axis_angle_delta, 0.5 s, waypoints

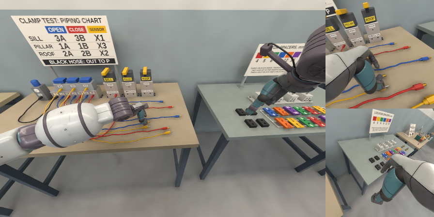R 540 -392 258, 14 17 -98, 50 -86 -7, 60, tips 22 3 153, 21 113 154, 9 54 92. L 726 64 32, 7 -34 -94, -99 -14 -3, 13, tips 24 -35 133, 26 -82 135, 9 -54 93. Base. Head -4 40. Camera 227 -6 532, 76 -5 -64, -7 -100 0

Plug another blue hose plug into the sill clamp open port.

right position: 0.0 0.0 0.0; rotation: 0.31 -0.06 -0.95 0.5; gripper: 6.1; thumb: 0.0 0.0 0.0; index: 0.0 0.0 0.0; middle: 0.0 0.0 0.0
left position: 0.1 -2.8 -2.6; rotation: 0.00 0.00 1.00 1.0; gripper: 1.2; thumb: -0.1 0.0 0.0; index: 0.1 0.0 0.0; middle: 0.0 0.1 0.0
base: 0.0 0.0 0.0
